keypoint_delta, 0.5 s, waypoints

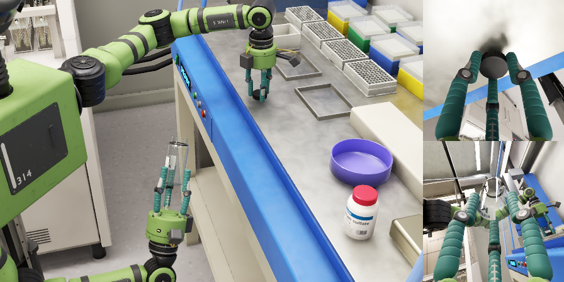R -89 684 867, 17 -87 47, 95 1 -33, 42. L 123 717 1260, 2 100 1, 18 0 -98, 38. Camera 742, -1 57 82, 100 1 0

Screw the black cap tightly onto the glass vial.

R500499500536502487462501513 L460427435495499525499502449
